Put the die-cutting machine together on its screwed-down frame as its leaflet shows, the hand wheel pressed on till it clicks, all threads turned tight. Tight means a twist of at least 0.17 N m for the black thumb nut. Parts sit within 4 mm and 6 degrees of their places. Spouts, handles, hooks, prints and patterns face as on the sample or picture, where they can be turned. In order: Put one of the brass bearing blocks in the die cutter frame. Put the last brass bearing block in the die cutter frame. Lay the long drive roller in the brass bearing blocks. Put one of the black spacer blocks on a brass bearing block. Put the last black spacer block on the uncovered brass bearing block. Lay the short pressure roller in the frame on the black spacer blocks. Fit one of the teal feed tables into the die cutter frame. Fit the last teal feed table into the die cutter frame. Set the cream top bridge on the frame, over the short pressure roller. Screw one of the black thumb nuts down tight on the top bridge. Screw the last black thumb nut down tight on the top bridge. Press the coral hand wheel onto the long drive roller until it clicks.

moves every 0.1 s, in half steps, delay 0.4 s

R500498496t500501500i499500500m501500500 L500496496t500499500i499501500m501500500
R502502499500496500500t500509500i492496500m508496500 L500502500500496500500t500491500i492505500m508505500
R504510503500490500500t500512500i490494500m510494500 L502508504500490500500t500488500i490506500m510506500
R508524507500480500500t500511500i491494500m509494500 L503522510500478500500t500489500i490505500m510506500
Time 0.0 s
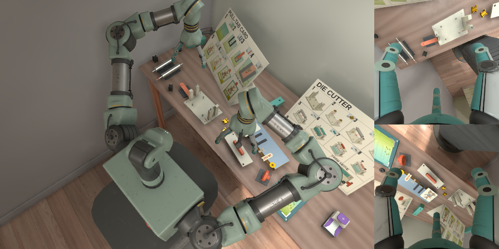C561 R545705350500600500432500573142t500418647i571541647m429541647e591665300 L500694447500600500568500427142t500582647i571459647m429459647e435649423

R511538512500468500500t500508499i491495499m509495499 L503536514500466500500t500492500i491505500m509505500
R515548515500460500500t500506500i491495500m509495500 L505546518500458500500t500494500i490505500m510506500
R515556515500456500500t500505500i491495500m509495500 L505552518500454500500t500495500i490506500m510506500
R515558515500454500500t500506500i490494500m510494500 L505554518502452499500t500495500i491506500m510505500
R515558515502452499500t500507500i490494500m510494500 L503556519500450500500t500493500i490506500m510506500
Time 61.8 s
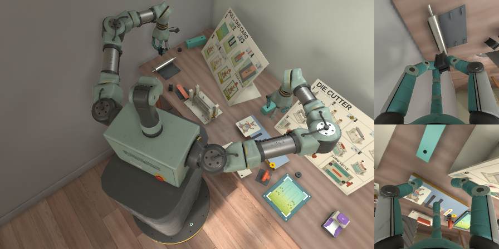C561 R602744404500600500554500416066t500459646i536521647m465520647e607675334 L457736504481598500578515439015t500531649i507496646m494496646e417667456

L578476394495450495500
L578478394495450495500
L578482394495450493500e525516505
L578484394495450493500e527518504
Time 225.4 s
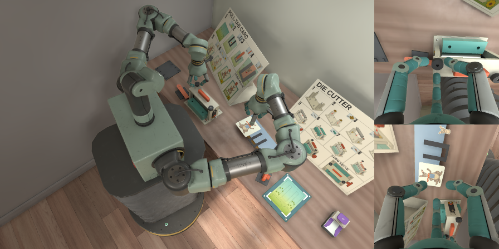C561 R572735390500600499401500485044t500470646i526515647m474515647e578681320 L508743449500600500597500476036t500526646i523487647m477487647e451678490

L500496497500354500500
L500498497500352500500
L499498499500352500500
L500498497500352500500
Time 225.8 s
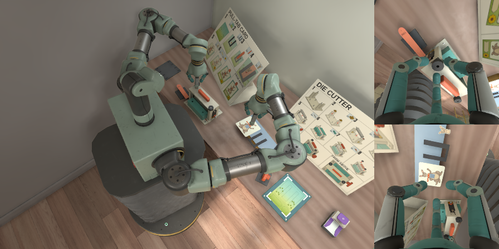C561 R572735390500600499401500485044t500470646i526515647m474515647e578681320 L508744449500600500576500565036t500526646i523487647m477487647e451682490

L497496497500354500500
L499498496500352500500e506522500
L499498496500352500500
L500498497500352500500
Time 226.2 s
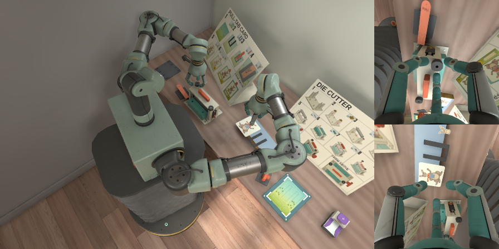C561 R572735390500600499401500485044t500470646i526515647m474515647e578681320 L508744449500600500514500599036t500526646i523487647m477487647e451685490

L500496497500378500500
L499496499500424500500
L499496499500466500500
hold
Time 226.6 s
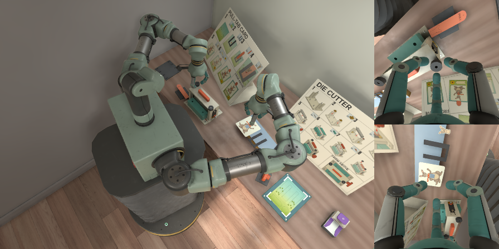C561 R572735390500600499401500485044t500470646i526515647m474515647e578681320 L508744449500600500435500576036t500526646i523487647m477487647e451689490

hold
L499498496
hold
Lt500496500i496503500m504502500
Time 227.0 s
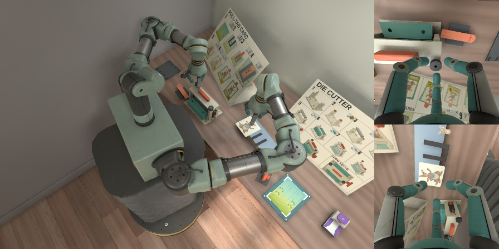C561 R572735390500600499401500485044t500470646i526515647m474515647e578681320 L508744449500600500405500533036t500526646i523487647m477487647e452692490

L501502496t500489500i489506500m511506500
L501508496t500489500i490506500
L501510496t500497499i494503498m506503498
L500510497t500495496i489506493m510506493
Lt500489493i483508489m517509489
L499508499500506500500
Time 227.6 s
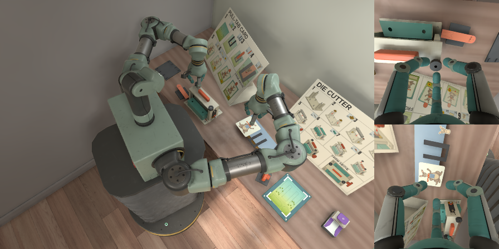C561 R572735390500600499401500485044t500470646i526515647m474515647e578681320 L508744449500600500405500532029t500522646i519489647m481489647e452692490

L499504499500546500500i484507492
L499504499500590500500
L499504499500628500500
L499504499500642500500e501474501
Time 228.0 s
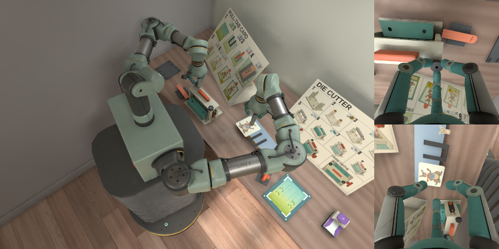C561 R572735390500600499401500485044t500470646i526515647m474515647e578681320 L508745449500600500405500532021t500518645i516492646m483491646e452692490

L499504499500648500500
L500504497500648500500
L500504497501650501500
L500504497503650500500
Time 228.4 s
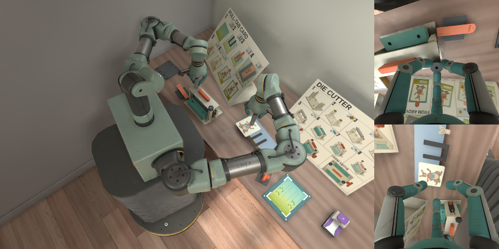C561 R572735390500600499401500485044t500470646i526515647m474515647e578681320 L508745449500600500424500565020t500518645i516492645m483492645e452691490

L500504497500650500500
L499504496500648500500
L499504496500648500500e501478499
L499504496500648500500
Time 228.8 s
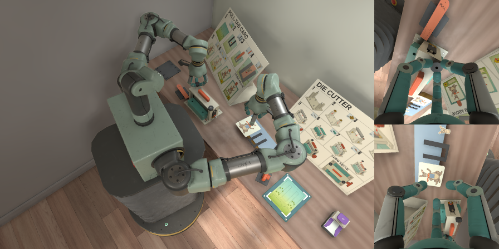C561 R572735390500600499401500485044t500470646i526515647m474515647e578681320 L508745449500600500497500600020t500518645i516492645m483492645e451686490

L499504496501650501500
L499504496501650501500
L499504496501650501500
L497504494500650500500
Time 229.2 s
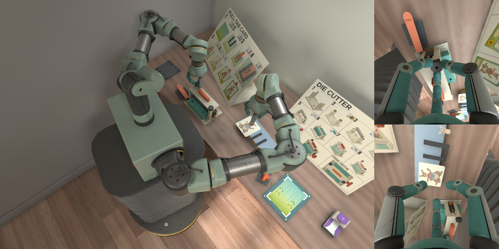C561 R572735390500600499401500485044t500470646i526515647m474515647e578681320 L509745449501600500572500569020t500518645i516492645m483492645e451683490

L496504496500650500500e504478496
L496504496500650500500
L497504497500648500500
L497504497501648501500
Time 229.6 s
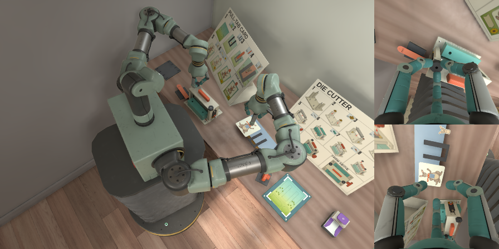C561 R572735390500600499401500485044t500470646i526515647m474515647e578681320 L509745449500600500600500493020t500518645i516492645m483492645e452679490

L497504497501648501500
L497504497501650501500
L497504497500650500500
L496504499500650500500e507480493
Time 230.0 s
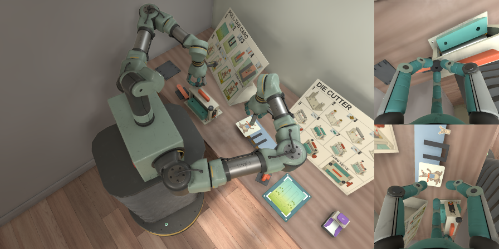C561 R573735390500600499401500485044t500470646i526515647m474515647e578681320 L509745449501600500553500415020t500518645i516492645m483491645e452674489

L496504499500648500500
L496504499501648501500t500489495i485507492m517507492
L497504500501648501500
L497504500501642501500
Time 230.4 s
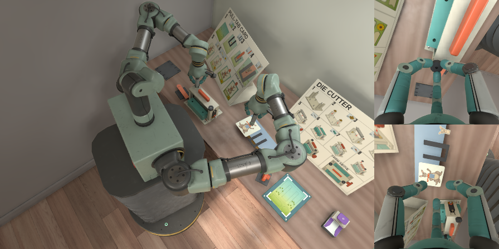C561 R572735390500600499401500485044t500470646i526515647m474515647e578681320 L509745449501600500482500402020t500517645i516492645m483491645e452672489

L499504499500602500500
L499504499500558500500
hold
hold
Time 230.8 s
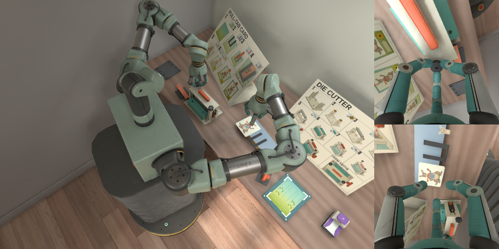C561 R572735390500600499401500485044t500470646i526515647m474515647e578681320 L509745449501600500415501447020t500517645i516492645m483491645e452669488

hold
hold
Lt500494498i492503497m509504497
L499502499t500501500i499500500m501500500
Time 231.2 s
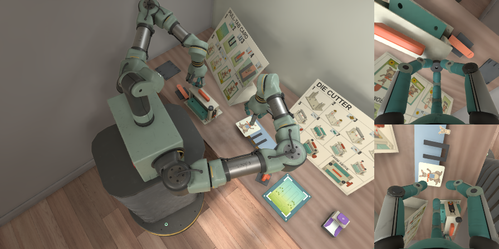C561 R572735390500600499401500485044t500470646i526515647m474515647e578681320 L508745449501600500401501489020t500517645i516492645m483491645e453667487

L499494499t500502500i501499500m499499500
L499488499500492500500t500503500i502499500m498499500
L499488499500454500500t500503500i503498500m497498500
L499490499500408500500e501504501
L497494497500374500500t500502500i503498500e504510501
L499496499500358500500t500503500m498498500
L500496497500354500500t500503501i502498500
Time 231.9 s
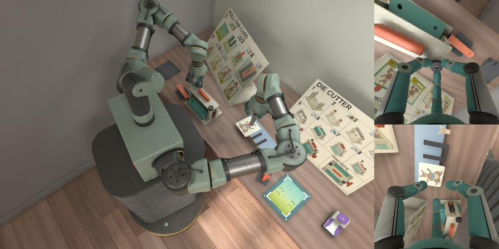C561 R573735390500600499401500485044t500470646i526515647m474515647e578681320 L509745449501600500401501489025t500520645i518491646m481490646e452667487

L499498499499352499500i502498501m499498501
L500498497499352499500t500502501
L497498497499352499500
L499498496500352500500e507516502
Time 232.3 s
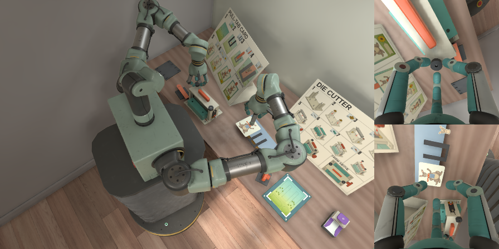C561 R572735390500600499401500485044t500470646i526515647m474515647e578681320 L508744449500600500424501435031t500523645i521489646m479489646e452668488

L499496496500354500500
L500498497500354500500
L500496497500354500500
L499498499500352500500
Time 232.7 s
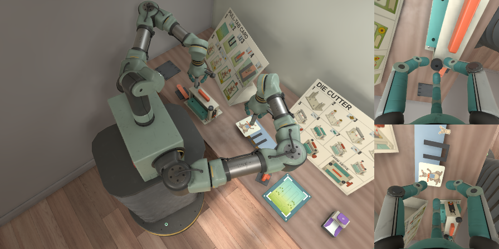C561 R572735390500600499401500485044t500470646i526515647m474515647e578681320 L509744449501600500497500400036t500526646i522487647m478487647e452672489

L497498497500352500500
L497498497500352500500e504518501
L499496496500352500500
L500496497500352500500
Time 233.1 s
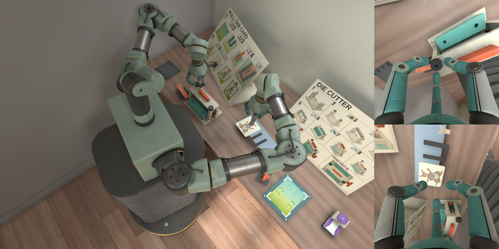C561 R572735390500600499401500485044t500470646i526515647m474515647e578681320 L509744449500600500572500431036t500526646i523487647m478487647e452675489

L500498497500352500500
L499498499500354500500
L499498499500354500500
L500496497500354500500e506518500
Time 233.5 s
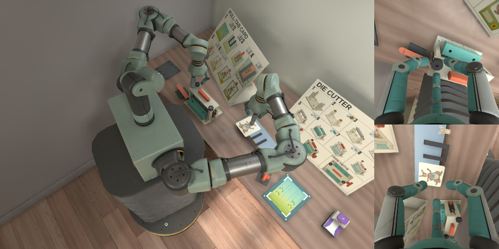C561 R572735390500600499401500485044t500470646i526515647m474515647e578681320 L508744449500600500600500507036t500526646i523487647m478487647e452678490

L499498496500352500500m499500500
L499498496500352500500
L500498497500352500500
L499496499500352500500
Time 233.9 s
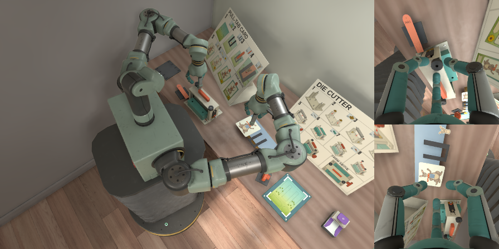C561 R572735390500600499401500485044t500470646i526515647m474515647e578681320 L508744449500600500561500579036t500526646i523487647m478487647e451682490

L499496499500352500500
L499496499500354500500
L499498496500362500500e507520499
L499498496500400500500
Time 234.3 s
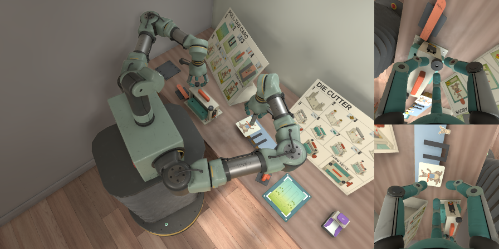C561 R572735390500600499401500485044t500470646i526515647m474515647e578681320 L508744449500600500482500598036t500526646i523487647m477487647e452685490

hold
hold
hold
hold
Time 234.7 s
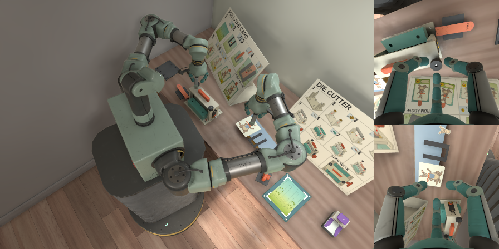C561 R572735390500600499401500485044t500470646i526515647m474515647e578681320 L508744449500600500416500554036t500526646i523487647m477487647e452690490

hold
L500504497t500492500i493504500m508505500
L500508497t500489501i489506500m511506500
L500510497t500491501i492504500m508505500
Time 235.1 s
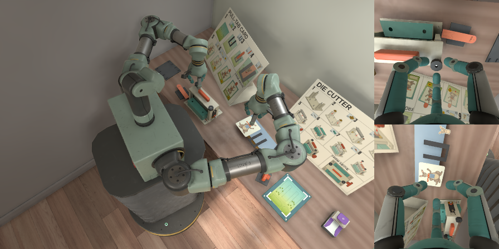C561 R572735390500600499401500485044t500470646i526515647m474515647e578681320 L508744449500600500405500532036t500526646i523487647m477487647e452690490

L500508497t500498498i495503497m505503497
Lt500494495i490506494m511506493
L499508499500506500500t500488493i484509490m517510489
L497506497500546500500t500488494
L497504497500592500500m516508492
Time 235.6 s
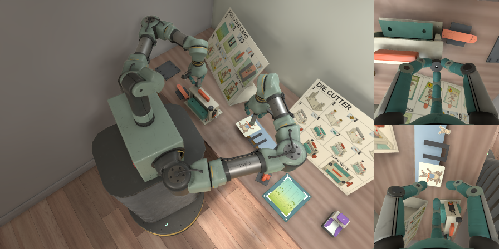C561 R572735390500600499401500485044t500470646i526515647m474515647e578681320 L508745449500600500405500532023t500519648i517490648m483490648e452691490

L497502497501628501500i485508492m516507492
L497502497501642501500
L497502497501646501500
L497504497500648500500e501474499
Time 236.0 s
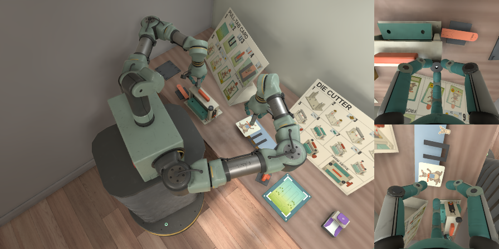C561 R572735390500600499401500485044t500470646i526515647m474515647e578681320 L509745449501600500410501543021t500518645i516491646m483492645e452691490

L497502497500650500500
L497502497500650500500
L497504497500650500500
L497504497501648501500
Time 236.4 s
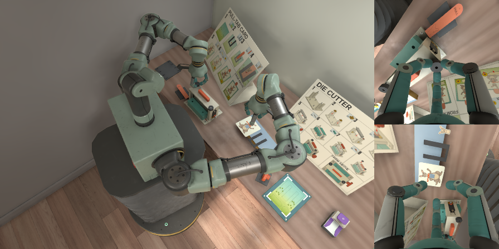C561 R572735390500600499401500485044t500470646i526515647m474515647e578681320 L509745449500600500466500594021t500518645i516491646m483492645e452688490

L497502497501648501500
L497504497501648501500
L499504496500650500500t500490495i487512491m518501492e506476497
L499504496503650500500
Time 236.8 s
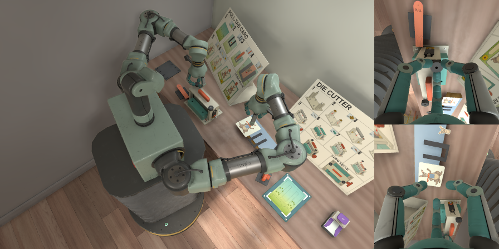C561 R572735390500600499401500485044t500470646i526515647m474515647e578681320 L509745449501600500556500583020t500518645i516491646m483492645e451683490

L497502497501650499500
L496502499501650499500m516506492
L497502500500650500500i484509492m514507493
L497502500501650501500
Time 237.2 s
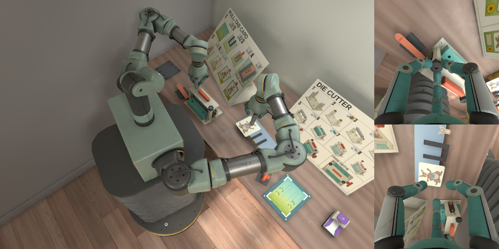C561 R572735390500600499401500485044t500470646i526515647m474515647e578681320 L509745449500600500597500524021t500518645i516491645m484492645e452680490

L499502499501648501500
L499502499501648501500e507476496
L499502499500648500500
L499502499500650500500
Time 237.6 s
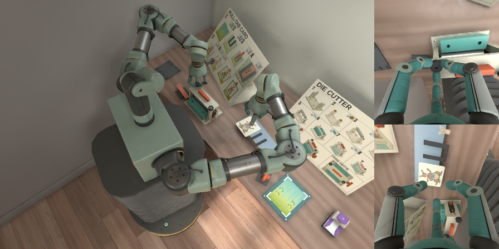C561 R572735390500600499401500485044t500470646i526515647m474515647e578681320 L509746449501600500583499444021t500518645i517492645m485491645e452677489

L499502499500650500500
L500502497500650500500
L500502497500648500500
L500502497500648500500e510478493
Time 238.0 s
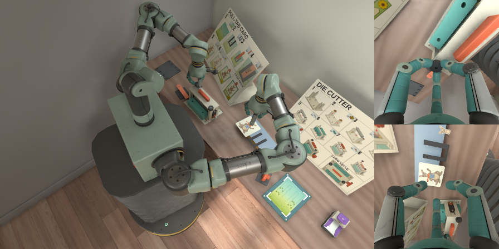C561 R572735390500600499401500485044t500470646i526515647m474515647e578681320 L508746449500600500514500401021t500518645i517491645m484491645e452673489

L500502497501648499500
L500502497503642500500
L499502496501604501500
hold
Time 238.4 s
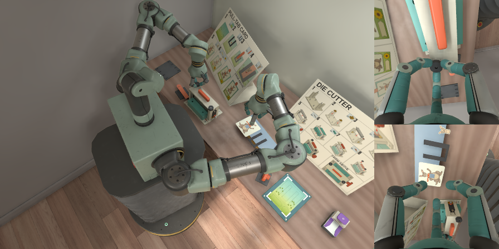C561 R572735390500600499401500485044t500470646i526515647m474515647e578681320 L508746449501600500436500423021t500518645i517491645m484491645e452670488

hold
L499502496500506500500
hold
Li484508491
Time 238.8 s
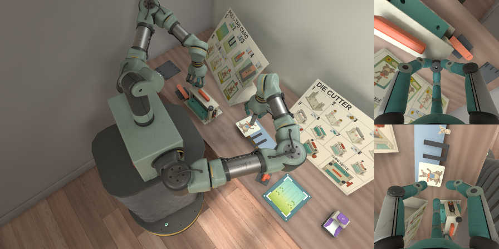C561 R572735390500600499401500485044t500470646i526515647m474515647e578681320 L509746449501600500401501485021t500518645i516492645m484491645e453666487

Lt500495498i492504496m508503497
Lt500500501i500501500m501500500
L499496496t500502500i501499500m499499500
L499488496t500503500i502499500m498499500
L499486496500476500500t500503500i503498500m497498500
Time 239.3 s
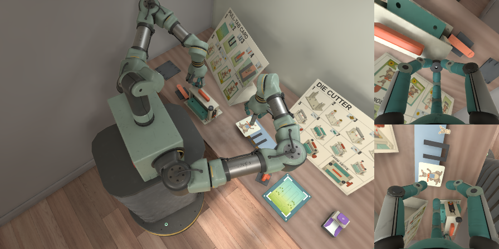C561 R572735390500600499401500485044t500470646i526515647m474515647e578681320 L509746449501600500401501490022t500519645i517491645m483491646e453666487

L499488496500430500500t500502500
L497492497500388500500
L497496497500364500500t500502500i502498500m498498500
L499496499500356500500t500503501i502498501m498498501e501516504
L500496497500354500500t500503501
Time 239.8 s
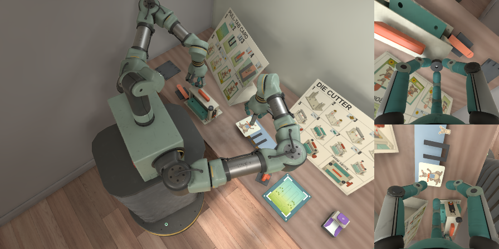C561 R573735390500600499401500485044t500470646i526515647m474515647e578681320 L509745449500600500401500484028t500522645i519490645m481490646e453666487

L499498499500352500500
L500498497499352499500m499499500
L499498499499352499500t500501500
L499496499500354500500e503518503
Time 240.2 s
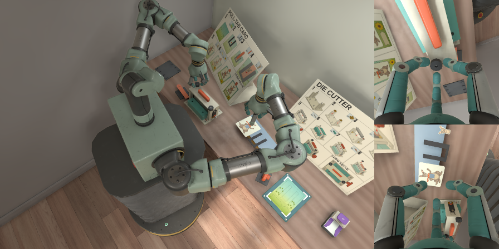C561 R572735390500600499401500485044t500470646i526515647m474515647e578681320 L508744449500600500439500421033t500524646i521488646m479488646e452668488

L497496497500354500500
L499496496500352500500
L499498496500352500500
L500498497500352500500
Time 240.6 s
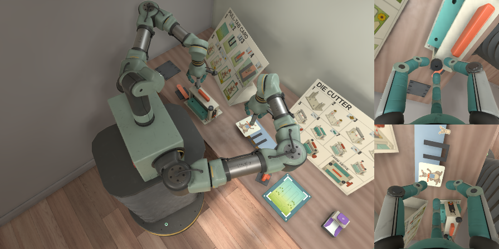C561 R572735390500600499401500485044t500470646i526515647m474515647e578681320 L509744449500600500518500402035t500526646i522487646m478487646e452672489

L499498499500352500500e506516500
L499498499500352500500
L500498497500354500500
L499496496500354500500
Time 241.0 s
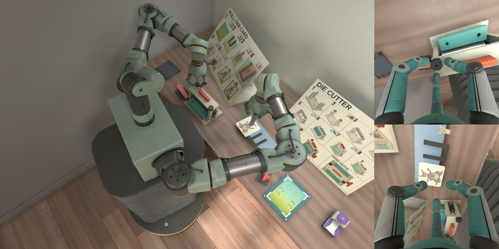C561 R572735390500600499401500485044t500470646i526515647m474515647e578681320 L508744449500600500585500447036t500526646i522487646m478487646e451675489

L499498496500354500500
L500498497500352500500
L500498497500352500500
L500496497500352500500e504518501
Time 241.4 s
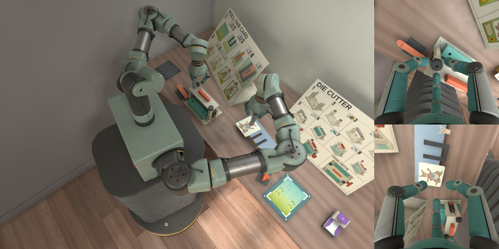C561 R572735390500600499401500485044t500470646i526515647m474515647e578681320 L508744449500600500596500528036t500526646i522487646m478487646e451678490

L500498497500352500500
L499498496500352500500
L497498497500354500500
L497498497500354500500
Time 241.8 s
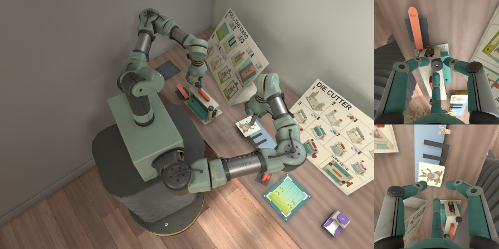C561 R572735390500600499401500485044t500470646i526515647m474515647e578681320 L508744449501600500544500590035t500526646i522487646m478487646e451682490

L499496499500354500500
L500496497500352500500e506520500
L500498497500378500500
L500498497500422500500
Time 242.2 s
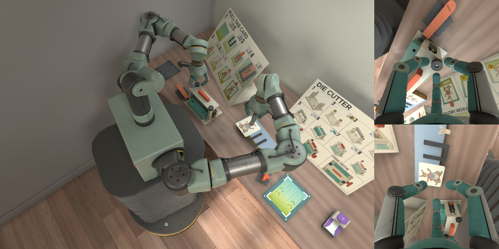C561 R573735390500600499401500485044t500470646i526515647m474515647e578681320 L508744449500600500463500593036t500526646i522487646m478487646e452685490

hold
hold
hold
hold
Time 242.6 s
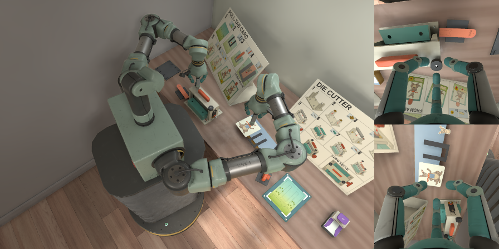C561 R572735390500600499401500485044t500470646i526515647m474515647e578681320 L508744449500600500408500540036t500526646i522487646m478487646e452689490

L497502497t500497500i497502500m503502500
L497508497t500489500i490506500m509506500
L497510497m510506500
L500510497t500499499i498501499m502501499
Lt500497498i493503496m506504496
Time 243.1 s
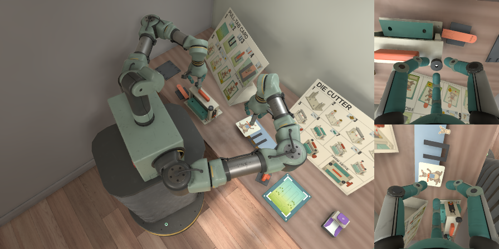C561 R572735390500600499401500485044t500470646i526515647m474515647e578681320 L509744449500600500405500532036t500526646i522487646m478487646e452689490

L499506499500508500500t500492495i487507492m513507492
L499504499500546500500t500488494i484508491m516509491
L499504499500590500500
L499502499503626500500t500490495
